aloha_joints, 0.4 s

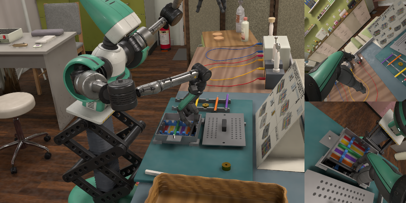R joints 111 36 -94 92 109 -101 -127, 508 -135 43, 33 1 -95, -94 -7 -33, 5, tips 14 36 124, 24 55 126, 6 56 125, -10 41 58, -21 41 53. L joints 140 56 -68 91 89 -111 35, 480 281 410, 0 0 -100, -100 0 0, 96, tips 15 12 123, 21 -106 124, 4 -106 125, -13 -107 122, -28 -104 102. Torso joints 148. Base. Camera 893 -1366 765, -37 82 -43, 92 38 -8
[2.438, 0.969, -1.183, 1.583, 1.554, -1.930, 0.608, 1.00, 0.015, 0.012, 0.123, 0.021, -0.106, 0.124, 0.004, -0.106, 0.125, -0.013, -0.107, 0.122, -0.028, -0.104, 0.102, 1.944, 0.632, -1.645, 1.612, 1.906, -1.766, -2.212, 0.05, 0.014, 0.036, 0.124, 0.024, 0.055, 0.126, 0.006, 0.056, 0.125, -0.010, 0.041, 0.058, -0.021, 0.041, 0.053, 0.148, 0.000, 0.000, 0.000]

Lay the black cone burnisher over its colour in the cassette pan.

[2.438, 0.968, -1.183, 1.582, 1.554, -1.930, 0.608, 1.00, 0.015, 0.012, 0.123, 0.021, -0.106, 0.124, 0.004, -0.106, 0.125, -0.013, -0.107, 0.122, -0.028, -0.104, 0.102, 1.939, 0.634, -1.647, 1.616, 1.902, -1.762, -2.212, 0.00, 0.018, 0.044, 0.122, 0.023, 0.049, 0.124, 0.006, 0.053, 0.124, -0.010, 0.041, 0.059, -0.021, 0.041, 0.053, 0.148, 0.000, 0.000, 0.000]
